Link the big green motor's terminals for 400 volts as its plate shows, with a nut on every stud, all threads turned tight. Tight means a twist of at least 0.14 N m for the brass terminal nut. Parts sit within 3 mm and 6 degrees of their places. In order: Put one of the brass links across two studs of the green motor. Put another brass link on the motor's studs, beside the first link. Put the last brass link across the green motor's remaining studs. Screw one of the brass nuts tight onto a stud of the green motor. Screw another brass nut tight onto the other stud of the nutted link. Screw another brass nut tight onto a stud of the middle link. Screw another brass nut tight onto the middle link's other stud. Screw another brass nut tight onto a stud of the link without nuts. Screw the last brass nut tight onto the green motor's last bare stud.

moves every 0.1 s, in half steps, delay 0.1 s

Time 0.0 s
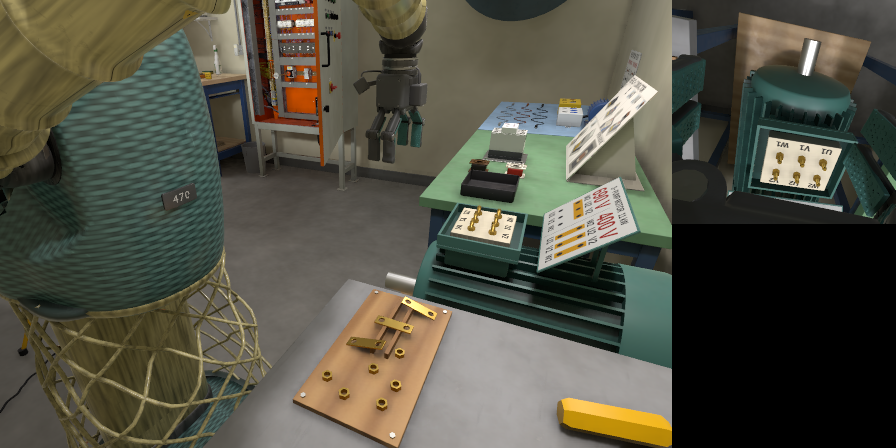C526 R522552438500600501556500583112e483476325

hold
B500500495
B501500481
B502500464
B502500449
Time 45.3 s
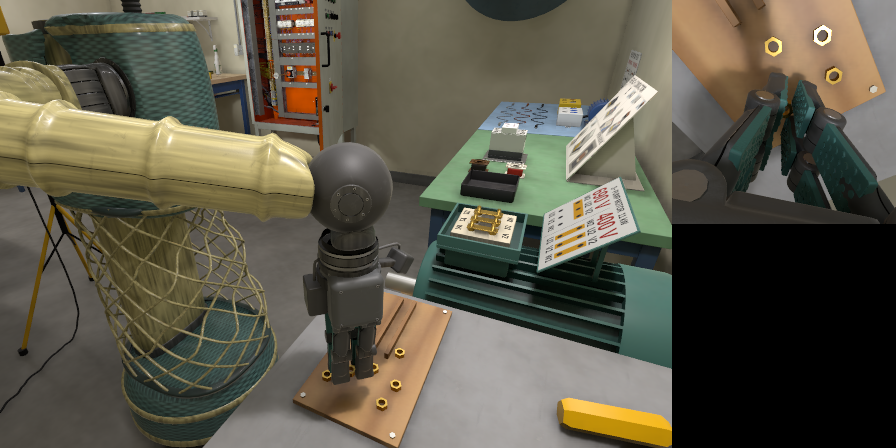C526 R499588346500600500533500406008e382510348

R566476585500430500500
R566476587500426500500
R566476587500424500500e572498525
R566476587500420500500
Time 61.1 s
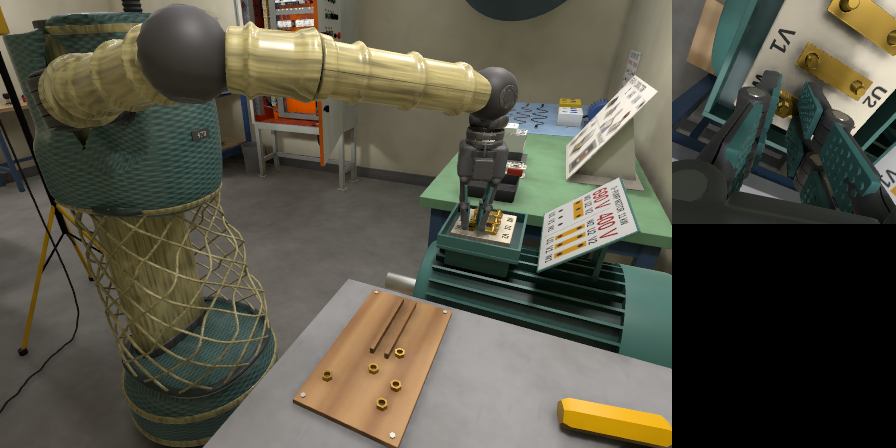C526 R560582424500600500600500492017e447505388

R500500502500402500500
R500500500500402500500
R500500500500400500500
R500500502500402500500
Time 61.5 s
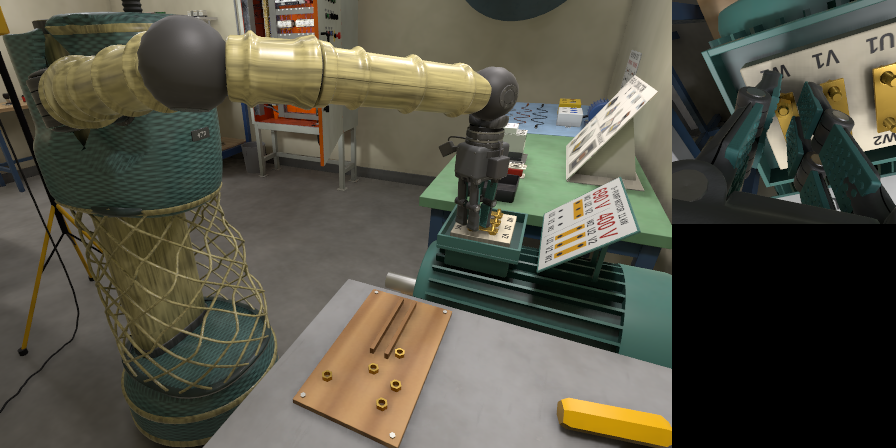C526 R560582424500600500578500563017e447508387

R500498502500402502500e498520496
R500500500500412502500e500526496
R500502500500430500500
R500500500500456500500
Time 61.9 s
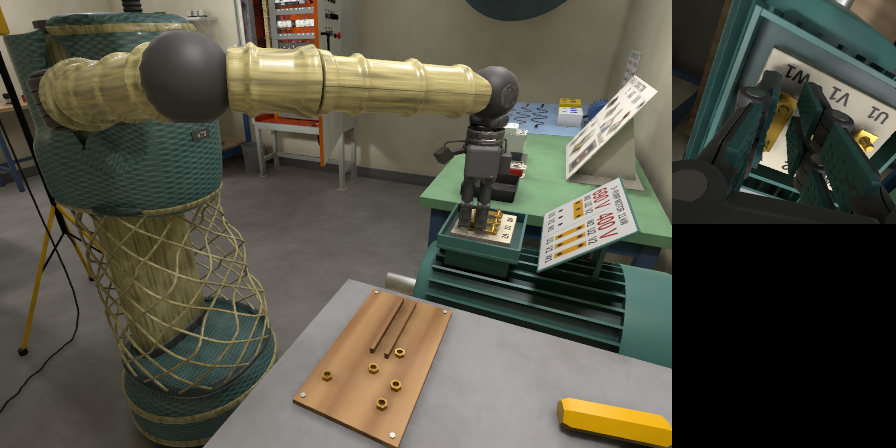C526 R560582424500600500519500598017e446512386

hold
hold
R500500500500500500483
hold
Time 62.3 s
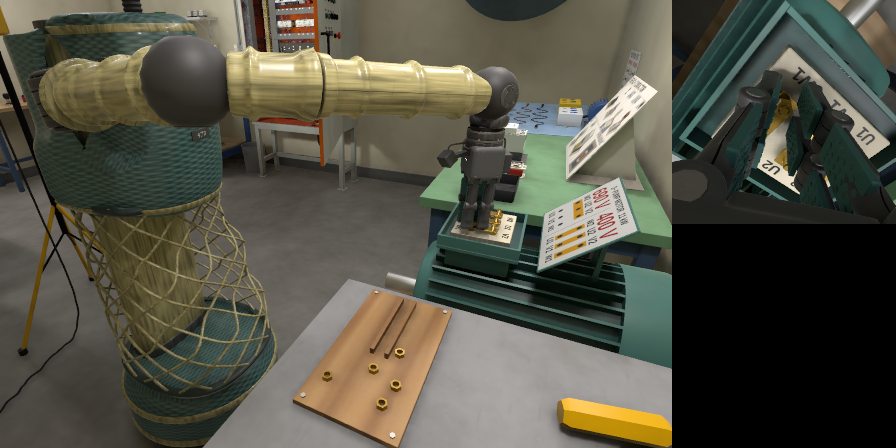C526 R560582424500600500506500600017e447512386

hold
hold
hold
hold
R500498500498542500500
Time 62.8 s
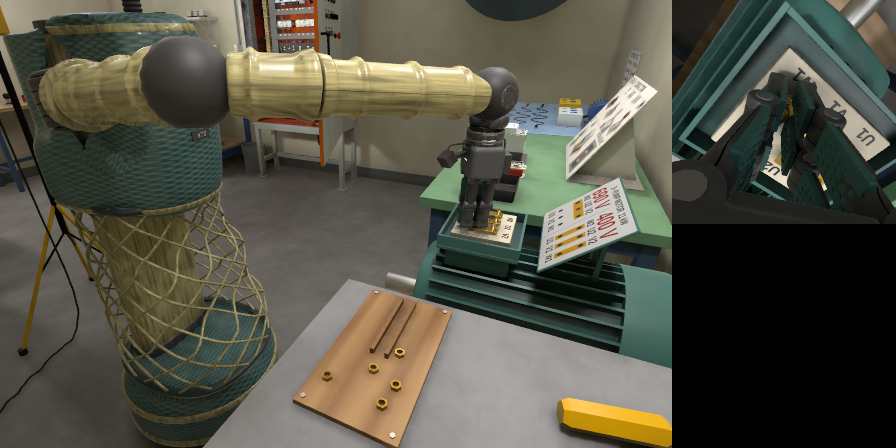C526 R560582424500600500506500600008e447512386

R500498502498584500500e502472508
R500498500500598498500e502448512
R500498500500600498500
R500498500498600500500
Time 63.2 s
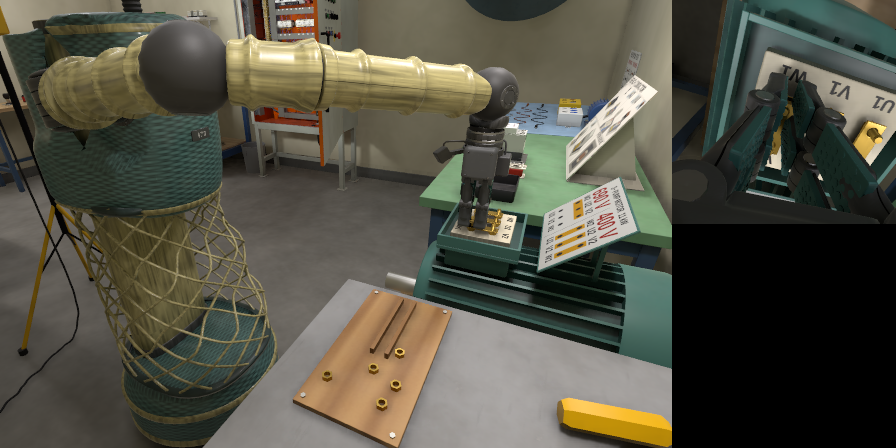C526 R560582424500600500562500578008e447505387

R500498500498598500500
R500498500500598498500
R500498500500602498500
R500498500500602500500
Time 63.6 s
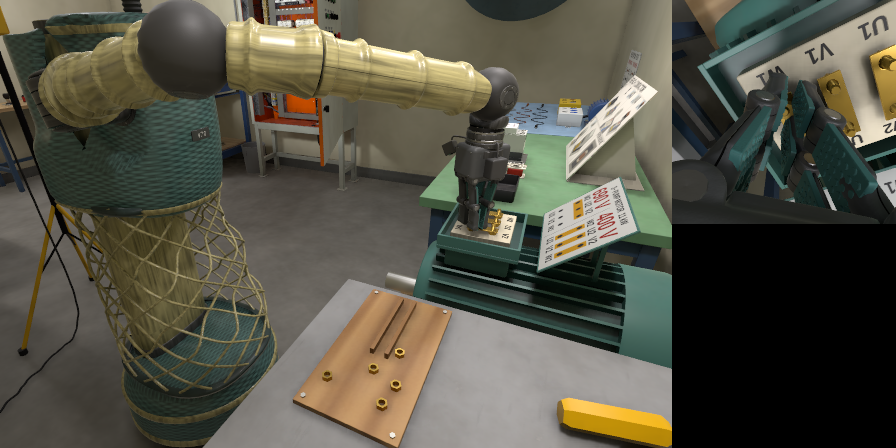C526 R560582424500600500599500514008e447502389

R500498500500604500500
R500498500498604498500
R500498500498604500500
R500498500500604500500e504472514
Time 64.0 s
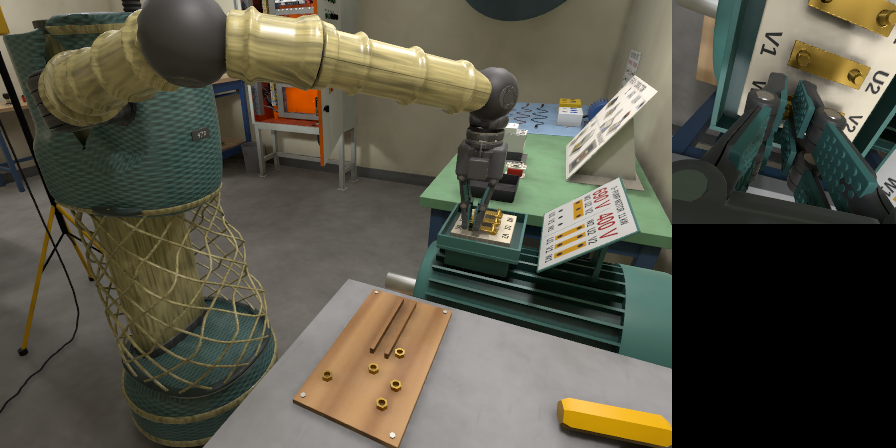C526 R560582425500600500579500439008e447498391

R500498500500604498500
R500498500498604500500
R500498500498604500500
R500498500498604498500
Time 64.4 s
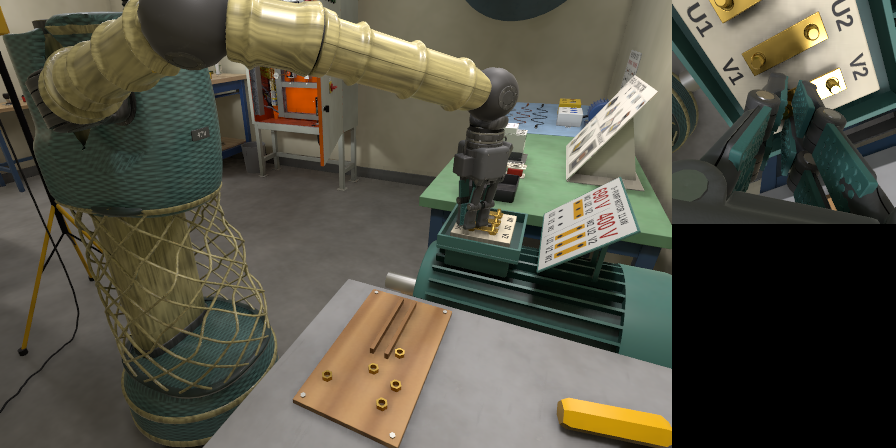C526 R560582425500600500512500401008e448492393

R500498500500604498500
R500498500500604500500
R500498500498604500500
R500498500498604500500
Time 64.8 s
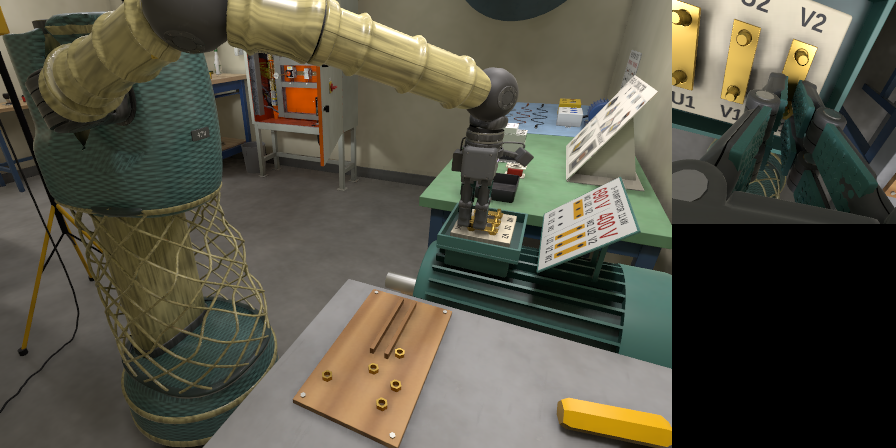C526 R560582425500600500437500423008e449487397

R500498500500604500500
R500498500500602500500
R500496500498604500500
R500496500498608500500e505464532
